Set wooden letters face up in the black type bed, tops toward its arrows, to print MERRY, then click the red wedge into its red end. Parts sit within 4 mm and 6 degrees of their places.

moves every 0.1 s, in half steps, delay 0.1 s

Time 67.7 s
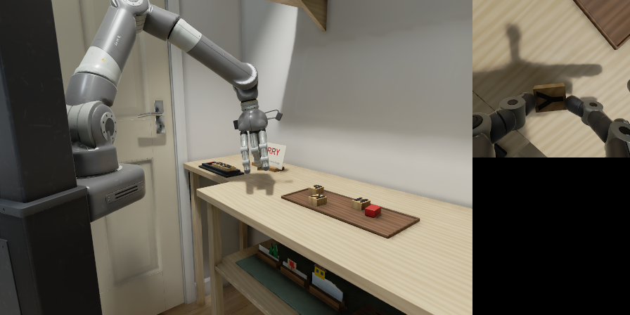C512 R515553498517598493472498404036t500469675i530599675m500527678r470595676e420438477

R432502600500538500500
R431502602501540501500
R432500603501538501500i500497501
R433500602500538500500
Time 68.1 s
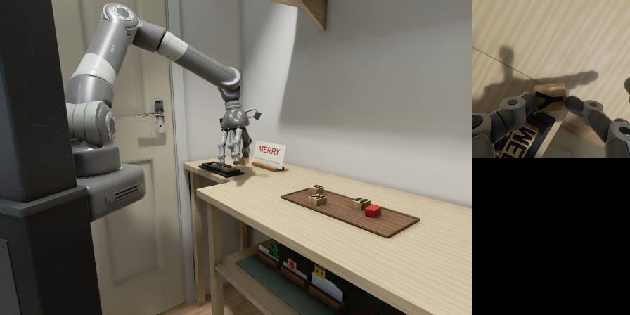C512 R500553521514598489445498416036t500469675i530596676m500527678r470595676e408447488

R432502600500540500500
R432504600501538501500
R433504602501538501500
R435508600501538501500
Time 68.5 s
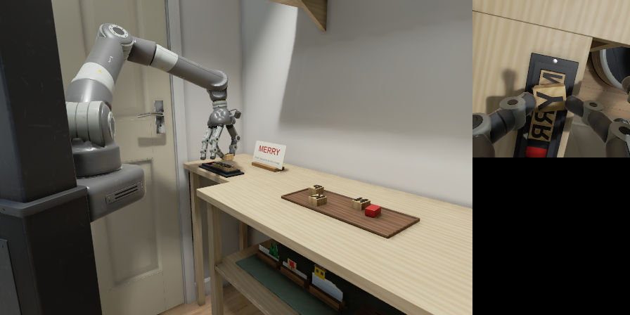C512 R484553544510598485423498437036t500469675i530594676m500527678r470595676e401459498

R441516590500534500500e485564537
R449520576500530500500e479578540
R465520552501520501500e480572533
R479518532501512501500e485552522
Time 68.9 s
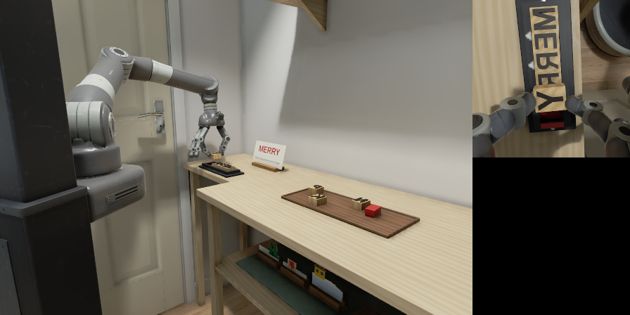C512 R473557560507598483410498456036t500469675i530594676m500527678r470595676e396475506

R493510513e491532513
Re495516506
hold
hold
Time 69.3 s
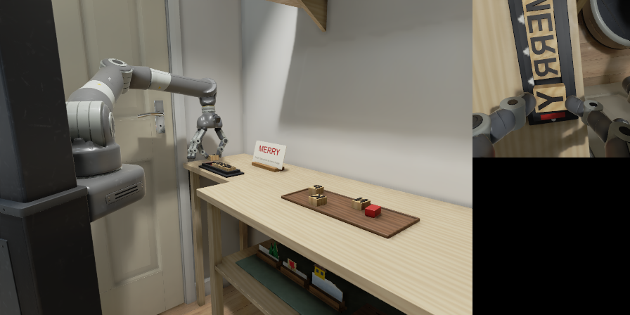C512 R472558562506598483409498458036t500469675i530594676m500527678r470595676e395479508

hold
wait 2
R500500500500498500500
R500502500500496500500
R500504500500496500500
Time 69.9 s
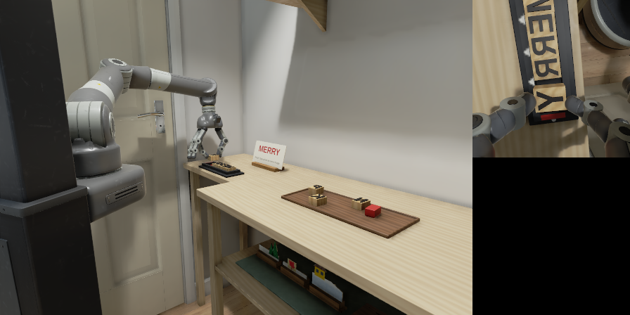C512 R472558562506598483410498457036t500469675i530594676m500527678r470595676e395479508

R500508500500496500500
R500514500
R500518500
R500518500
